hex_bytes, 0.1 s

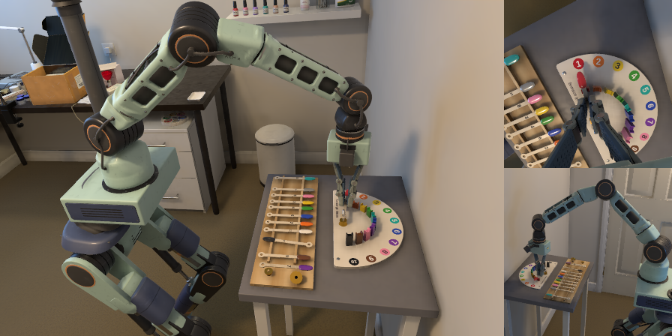R 185 599 754, 0 100 0, 95 0 -32, 7. Base. Camera 648, -5 54 84, 100 10 0

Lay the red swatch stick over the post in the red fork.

803805820800800800FFE800800800
